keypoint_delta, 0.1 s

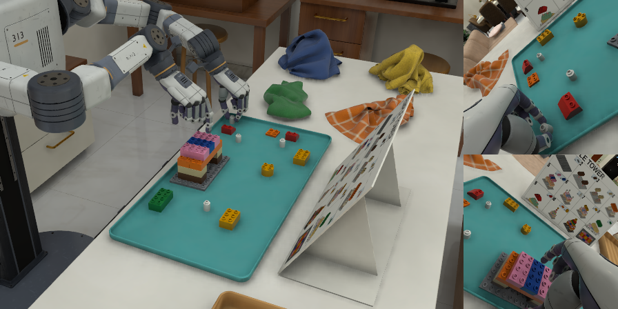R -87 672 1209, 0 100 0, 91 0 -42, 52, tips 15 1 124, 16 92 126, 6 43 74, -10 40 66, -21 39 60. L 17 775 1442, 0 100 0, -90 0 44, 6, tips 15 -31 124, 16 -59 126, 6 -44 74, -10 -40 66, -21 -39 59. Camera 800, 1 53 85, 100 -2 0

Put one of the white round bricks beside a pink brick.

R511502453504501499495501502t500500500i500500500m500500500r500500500l499500499 L500498500505501498495501502t501494498i501507497m500500499r500500498l500500499
